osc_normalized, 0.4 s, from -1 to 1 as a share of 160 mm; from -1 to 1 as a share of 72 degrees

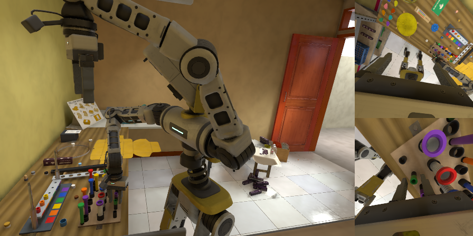R 284 -225 48, 0 0 -100, 79 -62 0, 35. L 440 77 611, 0 0 -100, 0 -100 0, 110. Base. Camera 515 575 693, -55 -79 -27, -83 55 7

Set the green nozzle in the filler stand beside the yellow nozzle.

[0.000, -0.001, -0.009, 0.000, 0.000, 0.000, 0.77, 0.000, 0.000, 0.000, 0.000, 0.000, 0.000, -1.00, 0.000, 0.000, 0.000]
